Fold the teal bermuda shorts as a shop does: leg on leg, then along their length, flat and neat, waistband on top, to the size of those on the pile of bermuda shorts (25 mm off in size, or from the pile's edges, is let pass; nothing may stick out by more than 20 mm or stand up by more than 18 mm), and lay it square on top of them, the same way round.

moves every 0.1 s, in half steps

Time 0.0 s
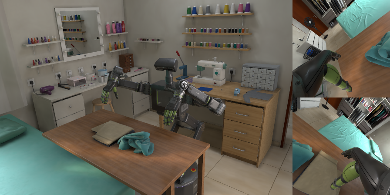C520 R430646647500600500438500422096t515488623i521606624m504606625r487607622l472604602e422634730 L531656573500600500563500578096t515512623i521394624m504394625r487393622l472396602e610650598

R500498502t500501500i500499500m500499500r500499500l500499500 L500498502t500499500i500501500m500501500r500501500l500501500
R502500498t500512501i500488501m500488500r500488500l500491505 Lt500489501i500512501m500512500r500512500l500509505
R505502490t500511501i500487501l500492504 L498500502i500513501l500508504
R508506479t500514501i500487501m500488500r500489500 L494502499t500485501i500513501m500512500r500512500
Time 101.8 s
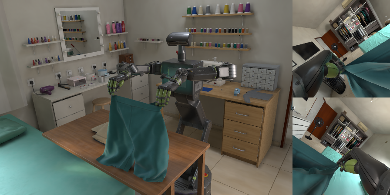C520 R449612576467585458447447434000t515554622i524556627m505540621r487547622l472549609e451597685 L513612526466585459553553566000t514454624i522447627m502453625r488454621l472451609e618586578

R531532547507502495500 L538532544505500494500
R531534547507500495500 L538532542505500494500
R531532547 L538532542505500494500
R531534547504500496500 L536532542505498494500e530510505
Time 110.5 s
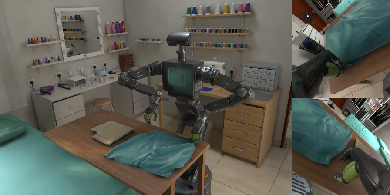C520 R504698659500600499438499422047t515516624i521578625m504578625r487578621l472581609e451616684 L576712603499600500563501578000t514454623i522447627m502452625r488454621l472451609e649625589

hold
hold
hold
Rt505502500i500504500m500501500
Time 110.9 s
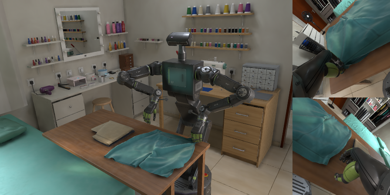C520 R503697659500600500438500422047t515516624i521578625m504578625r487578621l472581609e451615685 L576712603499600500563501578000t514454623i522447627m502452625r488454621l472451609e649625589

Rt530517498i501519499m500513502r500505501
Rt550539486i503541491m500539500r499520501l497508498
Rt548559468i505555476m500559488r497543494l492524492
Rt520567456i505544475m501558476r496555480l491531486
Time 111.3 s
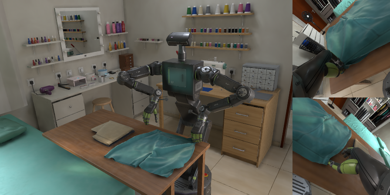C520 R503697659500600500438500422052t564550613i523617617m504616626r486600623l469590607e451615685 L576712603499600500563501578000t514454623i522447627m502452625r488454621l472451609e649625589

Rt490556460i503522483m501536477r497543477l492530481
Rt487529478i501509492l496517487
Rt487511494i501504495m500506494r499509492l498508493
Rt494503500m500502498r499504496l498505494
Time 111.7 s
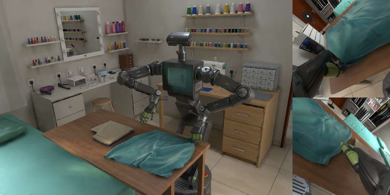C520 R503697659500600500438500422030t560602574i527643598m505652603r483643600l461619589e451615685 L576712603499600500563501578000t514454623i522447627m502452625r488454621l472451609e649625589

R496500500m500501499
R489498493i500499500
R480498482i500499500l500501499
R471498471t501500500i500503496e485490531
